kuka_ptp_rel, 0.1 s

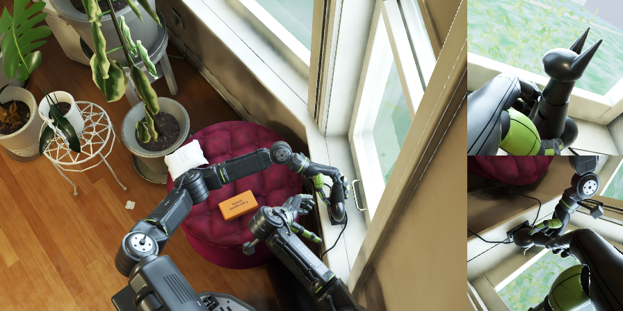R joints 111 11 -83 104 73 -95 1, 459 6 912, 52 -57 -64, 37 82 -43, 96, tips 15 -12 123, 21 106 124, 4 106 125, -13 107 122, -28 104 102. L joints 55 27 -44 64 102 -51 13, 622 65 732, -21 -84 -50, -97 25 -1, 42, tips 15 -16 125, 21 -72 125, 4 -74 126, -13 -73 122, -28 -69 109. Torso joints 183. Camera 102 -328 2292, 21 41 -89, 80 -60 -9

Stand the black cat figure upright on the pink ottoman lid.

L: PTP_REL {A1 0.85, A2 0.37, A3 -0.05, A4 0.91, A5 -0.44, A6 -0.39, A7 1.64}
L: GRIP(27.2)
